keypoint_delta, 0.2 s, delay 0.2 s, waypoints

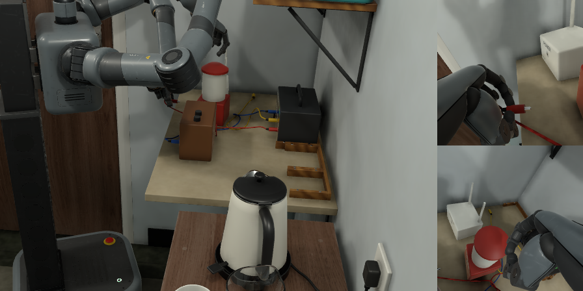R -13 520 1612, -15 98 11, 83 7 56, 0, tips 17 40 107, 24 50 109, 6 44 69, -15 74 121. L -137 757 1711, 33 92 20, 22 13 -97, 0, tips 16 -34 107, 25 -55 109, 6 -45 63, -14 -43 57. Base. Camera 798, 2 48 88, 100 -5 0

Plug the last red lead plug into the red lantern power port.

R532510556506499457502502462t500501499i500498499m500500500r500500500 L500501500501499500501499500t505483492i499518486m500500500r500500500 B500500501
